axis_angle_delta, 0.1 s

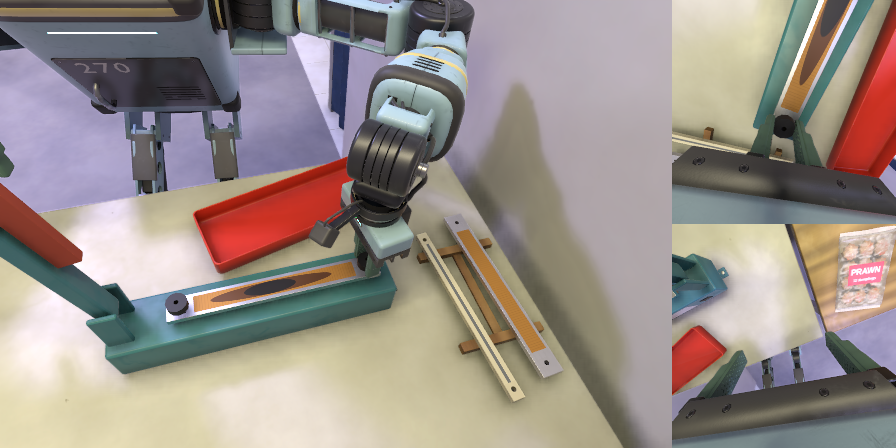R 464 -115 242, 0 0 -100, 0 -100 0, 110. L 538 406 104, -1 0 -100, -94 -34 1, 26. Base. Camera 874 311 636, -60 8 -79, 8 100 4

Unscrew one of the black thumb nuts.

right position: 0.0 0.0 0.0
left position: -0.1 0.0 0.0; rotation: 0.03 0.00 1.00 27.5; gripper: 0.0
base: 0.0 0.0 0.0
